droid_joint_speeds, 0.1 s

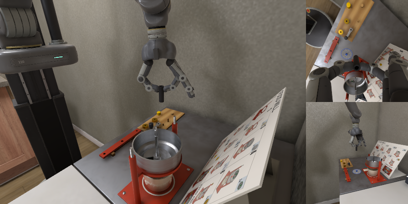R joints -14 41 24 99 -35 49 -3, 551 307 225, 4 3 -100, 78 63 5, 12, tips 0 -20 157, 30 102 174, 0 15 159, -30 101 173. Torso joints 899. Base. Camera 943 -73 426, -69 59 -41, 67 74 -5

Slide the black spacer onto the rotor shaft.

[0.41, 0.00, 0.03, -0.25, 0.01, 0.29, -0.60, 1.00, 0.000, 0.000, 0.000, 0.000, 0.000, 0.000, 0.000, 0.000, 0.000, 0.000, 0.000, 0.000, 0.000, 0.000, 0.000, 0.00]
